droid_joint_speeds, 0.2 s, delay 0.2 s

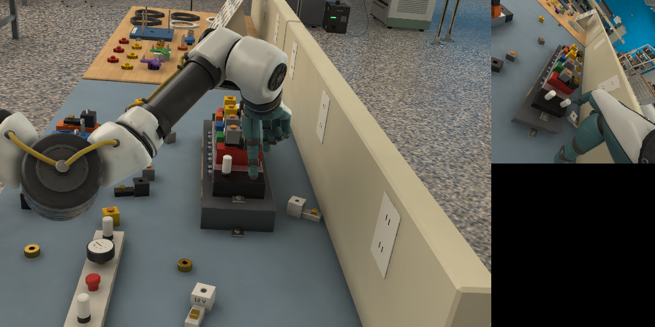R joints 32 52 88 64 -83 -29, 521 -494 155, 6 -10 -99, 88 47 0, 96, tips 15 -12 123, 24 102 126, 6 106 125, -10 40 66, -21 39 59. Torso joints 355. Base. Camera -212 -963 564, 75 50 -44, 60 -80 10

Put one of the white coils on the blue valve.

[0.40, -0.34, -0.94, -0.49, 0.43, -0.40, 0.00, 0.000, 0.000, 0.000, 0.000, 0.000, 0.000, 0.000, 0.000, 0.000, 0.000, 0.000, 0.000, 0.000, 0.000, 0.000, 0.000, 0.000, 0.000, 0.00]
